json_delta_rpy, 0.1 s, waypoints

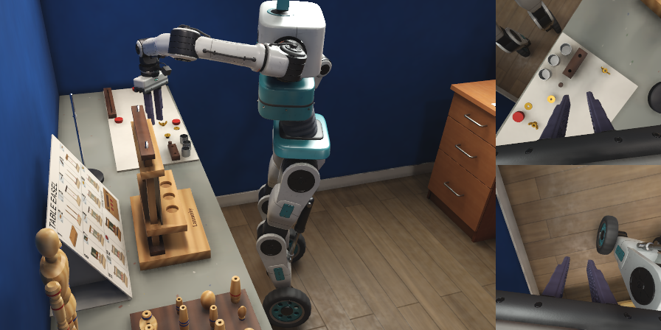R 20 -341 467, 0 0 -100, 0 100 0, 36. L 504 81 930, -5 7 -100, 45 89 4, 35. Base. Camera 127 1608 1728, 2 -84 -54, -100 -4 3

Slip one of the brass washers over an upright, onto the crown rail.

{"right": {"position": {"x": -0.6, "y": -0.2, "z": 0.0}}, "left": {"position": {"x": -14.4, "y": -53.3, "z": -47.1}, "rotation": {"roll": -2.8, "pitch": -2.0, "yaw": 11.3}}}
